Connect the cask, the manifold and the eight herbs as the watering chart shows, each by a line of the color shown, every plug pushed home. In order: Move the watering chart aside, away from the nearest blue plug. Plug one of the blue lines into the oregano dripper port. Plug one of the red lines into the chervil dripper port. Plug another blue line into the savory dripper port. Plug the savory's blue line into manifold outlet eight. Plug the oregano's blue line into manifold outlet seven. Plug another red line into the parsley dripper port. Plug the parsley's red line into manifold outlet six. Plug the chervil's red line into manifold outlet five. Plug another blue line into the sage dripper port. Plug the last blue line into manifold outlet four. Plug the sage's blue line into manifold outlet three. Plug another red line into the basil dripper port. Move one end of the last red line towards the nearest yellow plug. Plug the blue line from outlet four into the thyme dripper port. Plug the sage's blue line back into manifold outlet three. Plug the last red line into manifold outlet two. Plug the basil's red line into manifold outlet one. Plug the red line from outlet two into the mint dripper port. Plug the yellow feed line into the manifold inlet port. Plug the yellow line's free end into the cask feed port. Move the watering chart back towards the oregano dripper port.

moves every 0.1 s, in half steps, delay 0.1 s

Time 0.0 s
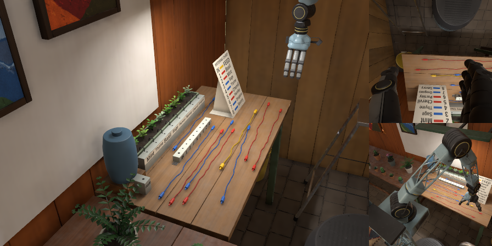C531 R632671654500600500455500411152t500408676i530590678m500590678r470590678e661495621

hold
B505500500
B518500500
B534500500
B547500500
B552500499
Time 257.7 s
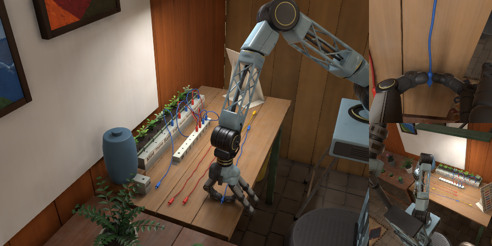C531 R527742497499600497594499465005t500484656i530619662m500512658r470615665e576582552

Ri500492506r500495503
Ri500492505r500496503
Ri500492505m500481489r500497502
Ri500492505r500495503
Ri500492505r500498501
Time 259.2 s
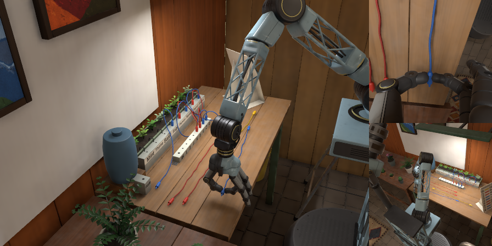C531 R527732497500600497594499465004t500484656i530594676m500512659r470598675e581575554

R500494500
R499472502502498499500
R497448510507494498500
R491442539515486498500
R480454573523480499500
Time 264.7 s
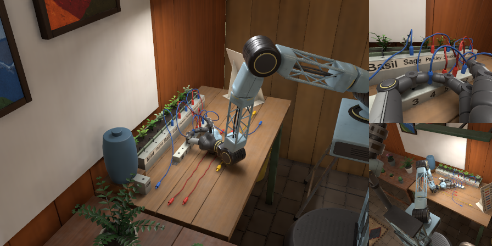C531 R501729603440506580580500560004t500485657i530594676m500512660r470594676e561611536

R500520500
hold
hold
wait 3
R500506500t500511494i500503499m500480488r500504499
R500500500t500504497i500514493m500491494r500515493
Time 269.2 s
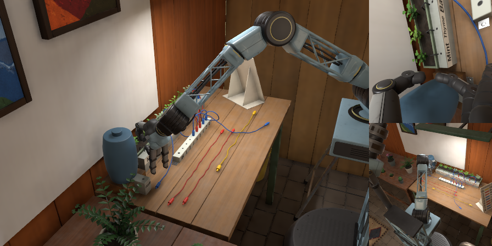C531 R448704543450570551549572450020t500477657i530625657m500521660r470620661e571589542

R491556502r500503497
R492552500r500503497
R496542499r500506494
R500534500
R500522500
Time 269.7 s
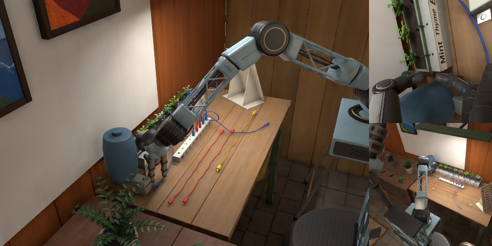C531 R447716543451570552548572450020t500477657i530625657m500521660r470618663e566597540

R504512501
R518506501
R535506502
R546504501i500502498
R548504501i500502498
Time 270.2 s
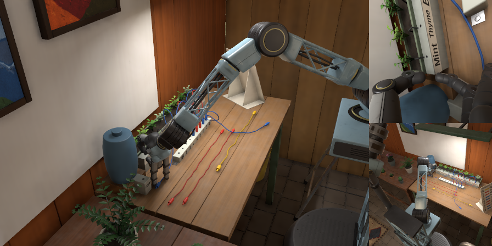C531 R450719543451570552548571449020t500477658i530623658m500521660r470619662e567597540

R546504501
R544502500i500505495
R527496500i500506494
R508484500i500506494
R496462501i500504496
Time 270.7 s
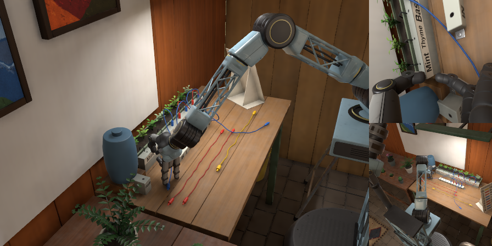C531 R460719543451570552548571449020t500477657i530623659m500521660r470619662e571590540

R496446501i500503497
R499458502
Ri500502498
hold
hold
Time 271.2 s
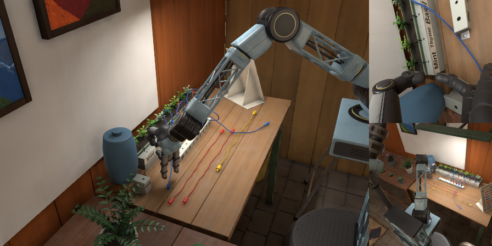C531 R460711543450570552548572450020t500477658i530624658m500521660r470619662e574585541

R507478492
R515458484500498500500
R524440476498486501500e542444500
R528442477495474503500
R528458475493460504500
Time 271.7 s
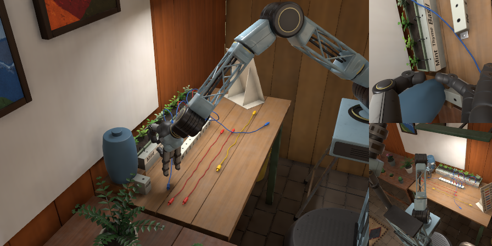C531 R462704540448570550550572451020t500477658i530623659m500521660r470619662e578579541

R526484474491452503500
R524508476489448503500
R519522478487450500500
R511526476487450496500
R497520474486448490500
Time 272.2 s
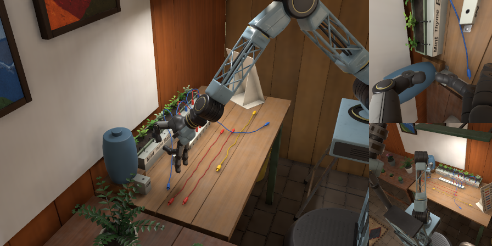C531 R468700532432570520563571469020t500477658i530623659m500521660r470619662e588567548

R490516476487456488500
R491510483489470488500r500503497
R491510487493480490500
R491506489495484490500r500506495
R493510490497484489500e497504403
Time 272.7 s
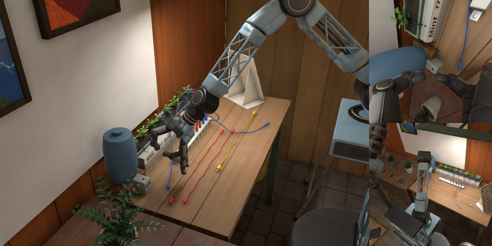C531 R466704527436577492577562485020t500477658i530623659m500521660r470618663e588567552

R498512491498486487500r500508493e498510399
R504516493500490485500r500503497e495516411
R506518495501490484500e493524417
R506524493502490478500
R509532492505492470500
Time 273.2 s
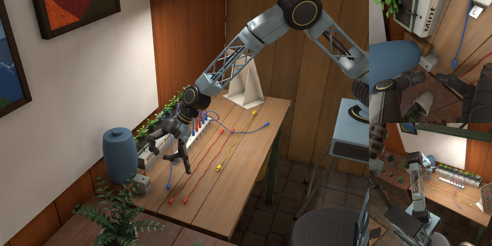C531 R466708524447583484585552493020t500477658i530623659m500521660r470624657e587570530

R510534493508494465500
R512540493512496458500
R515548492516498453500
R514558489519498451500
R512562493517500455500
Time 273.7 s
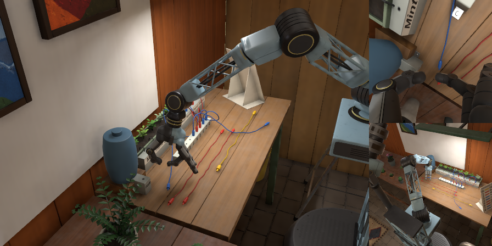C531 R470718522478597488598522501019t500477657i530623659m500520660r470625657e580587510

R507560496513500470500
R505552497506500487500
R502530499
hold
hold
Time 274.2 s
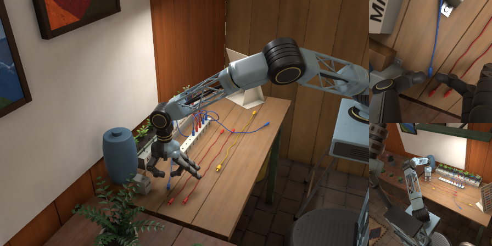C531 R472731521500600497600500502019t500477658i530623659m500520660r470625657e571605504

hold
hold
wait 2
R503522490501520498500
R506542481501538498500
R505548483501530498500
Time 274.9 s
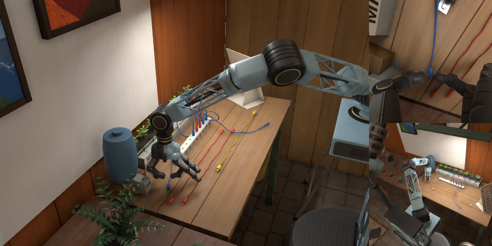C531 R473734520501600497600499493019t500477657i530623659m500520660r470625657e571606504

R502534494
R499524502
R500520500
R501512498
hold
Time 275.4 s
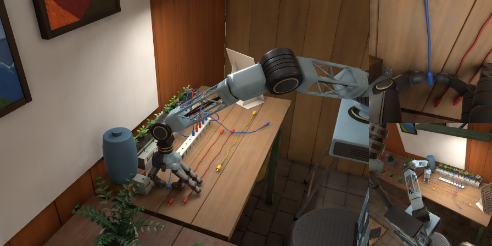C531 R473742518501600497599499484019t500478657i530623659m500520660r470625657e570612501

hold
hold
Rt500500501
R500504500
R500506500t500499501
Rt500499501
R502508501
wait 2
Rt500503501i500502498m500497501
Rt500504501m500496501
Rm500496501
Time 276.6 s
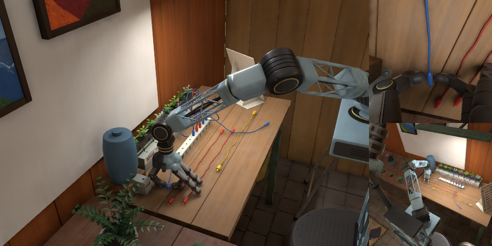C531 R473742518500600497599499484017t500479657i530623659m500519660r470625657e569612501

Rt500504500m500495500
Rm500495500
Rt500503500m500495500
Rt500501499i500502498m500496498r500499501
Rt500507497i500499501m500488494r500494505
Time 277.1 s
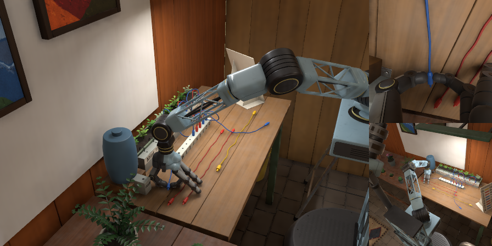C531 R473742518501600497599499484008t500482657i530623659m500514660r470625657e569612501

Rt500512494i500495504m500480489r500493506
Rt500513493i500491507m500479487r500492506
Rm500480488r500492506
Rt500513494m500480488r500492506
Ri500492506r500492506
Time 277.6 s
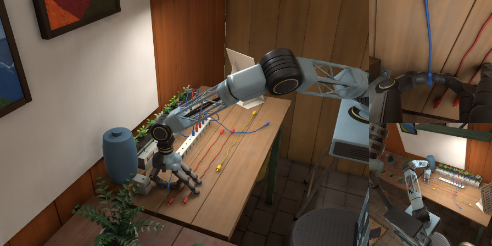C531 R473742518502600497599498484005t500484656i530620661m500512659r470617663e569612501

Rr500492505
hold
R498506501t500513493i500492506m500479487r500492505
R498502501
R498494501r500492505
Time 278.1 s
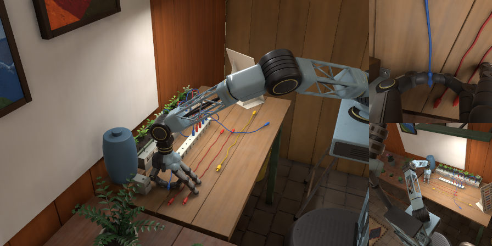C531 R473742518503600496599497484004t500484657i530617663m500512659r470614665e569613502

R498482501
R500472500i500492505r500492505
R500464500i500492505r500492505
R500458500i500492505r500492504e512476493
R499464502i500492504r500491504e510482493
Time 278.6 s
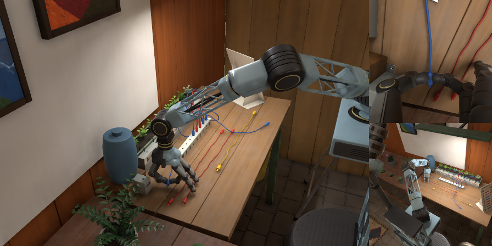C531 R473736518501600497599499484004t500484657i530606671m500512659r470602672e571609502

R502482501e506492495
R500496500e502500499
Ri500495502r500498501e500502500
hold
hold
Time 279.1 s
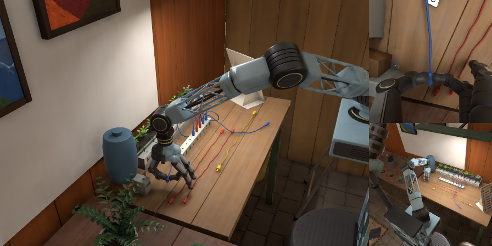C531 R473732518501600497599499484004t500484657i530597675m500512659r470595676e572607501

hold
R501472502498500501500
R505442506497498503500
R515414521493492510500e535426508
R529410536487486515500e545402524
R540416549484482520500e550388550
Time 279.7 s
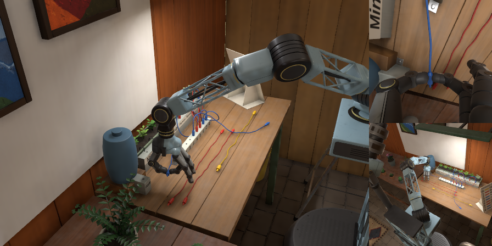C531 R474722520497600494599502487004t500484657i530595676m500512659r470594676e576598502

R545428559481480522500e548390570
R551438559479478521500e547398587
R557440563479476521500
R564440567479472523500
R571438569479470523500
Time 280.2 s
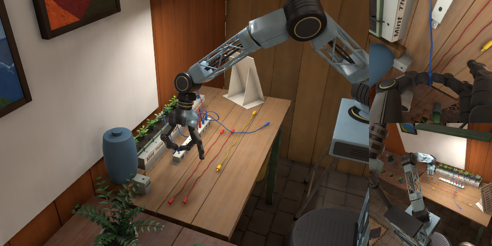C531 R486704533481595476598520503004t500484657i530595676m500512659r470594676e589571520

R578438569479470521500
R582438570482470520500
R583438572488474519500
R587438573495478517500
R589440572504484516500e582448533
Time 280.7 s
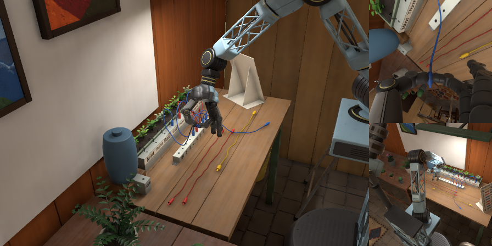C531 R505688551471585457588541523004t500484657i530595676m500512659r470594676e606552545

R591442575513492512500
R577470577524500511500
R558514586533510510500
R535556585541516508500
R518572580548522508500
